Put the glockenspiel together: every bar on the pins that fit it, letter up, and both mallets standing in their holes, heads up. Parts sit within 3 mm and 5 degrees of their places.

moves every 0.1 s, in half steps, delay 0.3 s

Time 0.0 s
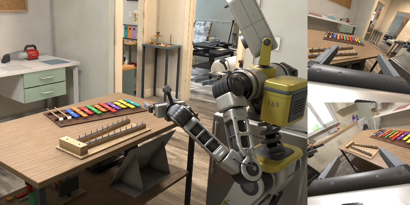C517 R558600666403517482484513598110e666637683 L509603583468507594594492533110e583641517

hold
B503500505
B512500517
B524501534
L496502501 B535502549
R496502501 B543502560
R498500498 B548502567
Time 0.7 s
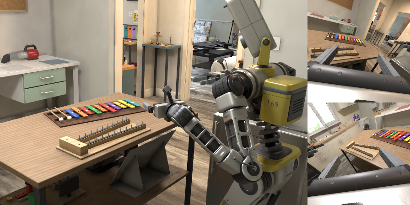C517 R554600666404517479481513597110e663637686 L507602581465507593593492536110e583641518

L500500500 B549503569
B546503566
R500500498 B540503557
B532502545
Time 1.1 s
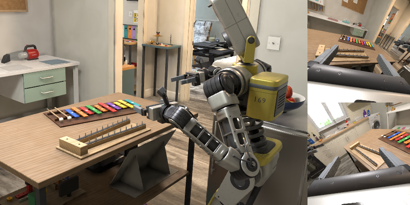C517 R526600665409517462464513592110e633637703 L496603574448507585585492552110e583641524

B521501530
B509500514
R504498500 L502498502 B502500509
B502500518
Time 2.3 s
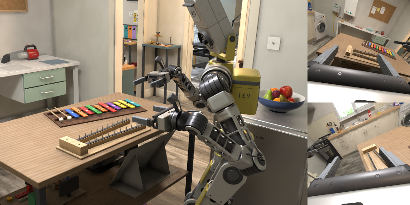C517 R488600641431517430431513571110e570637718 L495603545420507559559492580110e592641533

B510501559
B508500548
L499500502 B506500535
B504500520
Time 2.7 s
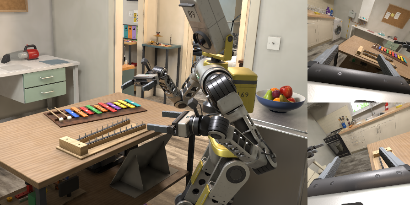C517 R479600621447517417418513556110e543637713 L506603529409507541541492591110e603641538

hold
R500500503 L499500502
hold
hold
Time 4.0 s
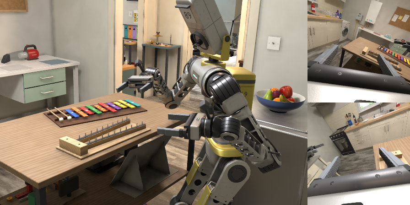C517 R476600613454517413413513548110e529637709 L511603523406507533533492594110e608641541

E389526
E422518
hold
hold
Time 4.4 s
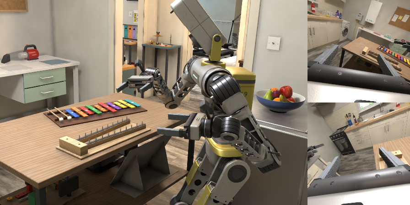C517 R476600613454517413413513548110e529637709 L511603523406507533533492594110e608641541

hold
hold
hold
hold
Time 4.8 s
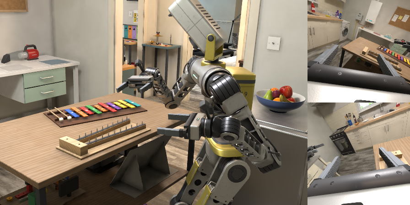C517 R476600613454517413413513548110e529637709 L511603523406507533533492594110e608641541

hold
R482508519503508497460
R459516541507518492460
R439526568511530486460
R426532589514538483464
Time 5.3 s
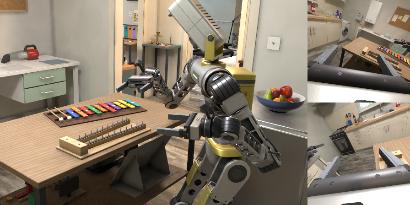C517 R476600613454517413414513548110e529637709 L511603523406507533533492594110e608641541

R432536602515540480500
R441538606515542480500
R456538606515544480500
R469536605516544482500
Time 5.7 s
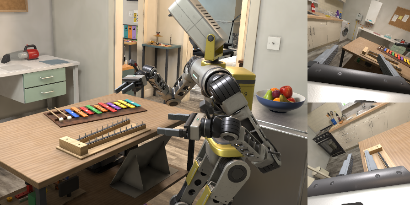C517 R463606629438530428429516568034e531634713 L511603523406507533533492594110e608641541

R477536603515542480500
R481536603515542480500
R485538602514542478500
R487538601512542477500
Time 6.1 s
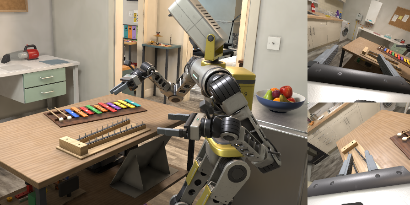C517 R454614652425547454456516588034e535631719 L511603523406507533533492594110e608641541

R489538600507544477500
R490536599504544476500
R490536597503542477500
R488534598500542476500
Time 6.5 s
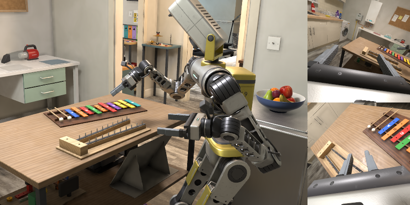C517 R451622674424562483488513598034e538627723 L511603523406507533533492594110e608641541

R485536597497542475500
R483536593495542476500
R481534592494542477500
R479534593494542477500
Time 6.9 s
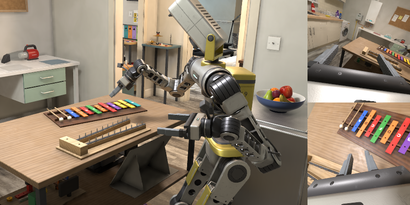C517 R448630695435575506522511597034e538625725 L511603523406507533533492594110e608641541

R479534593494542477500e467472504
R479534593492542477500e463466506
R479532593492542477500e457462502
R479532589492540477500e450468492
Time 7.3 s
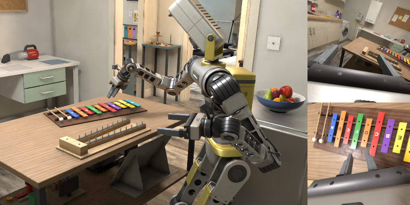C517 R444638715453586519552509585034e532622725 L511603523406507533533492594110e608641541

R482524572493534481500e454470490
R488518550496524486500e464474493
R493508528499512494500
hold
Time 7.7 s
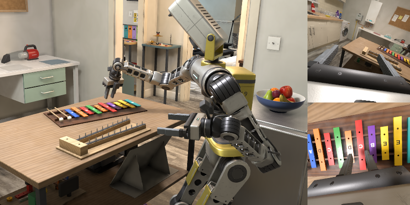C517 R440644734476594524576503565034e523615725 L511603523406507533533492594110e608641541

hold
hold
R496516500
R493534499
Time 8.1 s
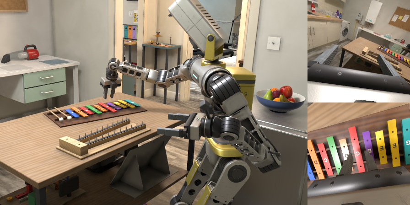C517 R438646739482595525581500558034e518611724 L511603523406507533533492594110e608641541

R490556498
R490566498
R493552499
R497528499
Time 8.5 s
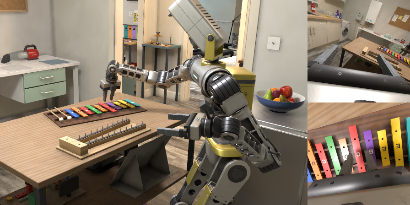C517 R437651739482595525581500558034e518612723 L511603523406507533533492594110e608641541

R500510500
hold
hold
hold
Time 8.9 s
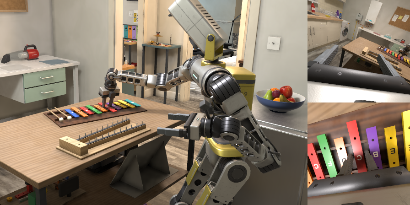C517 R436660739482595525581500558034e518615721 L511603523406507533533492594110e608641541

R500498500500500500480
hold
hold
hold
R500492500
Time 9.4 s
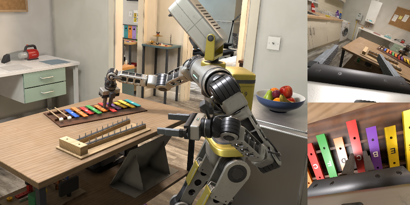C517 R436660739482595525581500558024e518616721 L511603523406507533533492594110e608641541

R500480500
R504458494
R510436484500498500500
R525436458500494500500
R545454425500492500500
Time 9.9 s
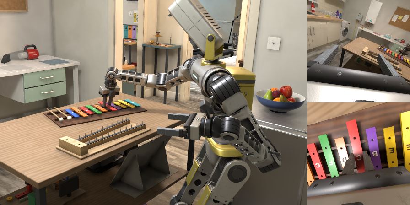C517 R436657739482595525581500558024e518615721 L511603523406507533533492594110e608641541

R562478401499490498500e540498526
R569492391499488498500e539500522
R570498389499486498500e531494519
R570502389499488498500e520492515
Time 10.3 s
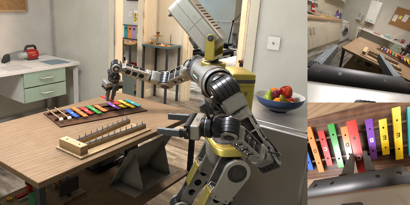C517 R443646727480595525578500562024e521613725 L511603523406507533533492594110e608641541

R570502389499488498500e507486510
R570502389497488499500e495486504
R570500389497488499500e483486497
R570502389499488498500e469488490
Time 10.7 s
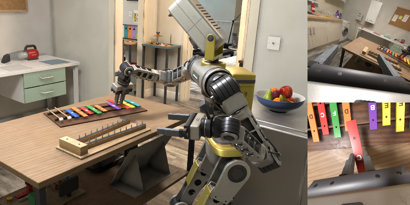C517 R458645704478595523572500569024e528612729 L511603523406507533533492594110e608641541

R562506399499488498500e459490483
R549512420499490498500e464494484
R533518447e474498486
R516520473497498499500
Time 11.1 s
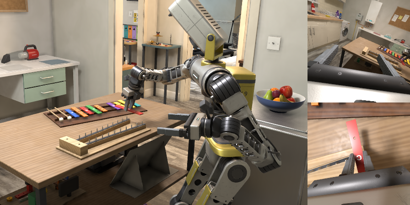C517 R473645681476595521566500575024e525609729 L511603523406507533533492594110e608641541

R505516491
R501508497
hold
hold
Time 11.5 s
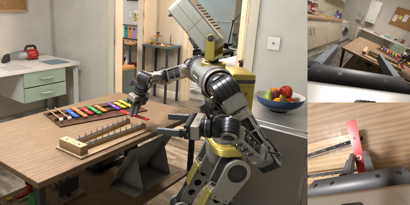C517 R479649671476595519563500578024e519608726 L511603523406507533533492594110e608641541

hold
R500502500
R501506502500498500500
R502510504
R503510503500498500500
R503510501
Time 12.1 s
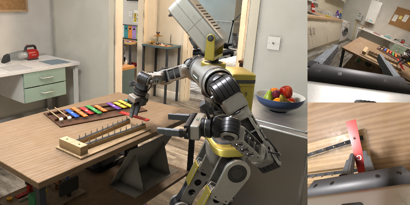C517 R479649671476595519563500578024e520609726 L511603523406507533533492594110e608641541

R501512502
R500512500
R500510500
R500510500
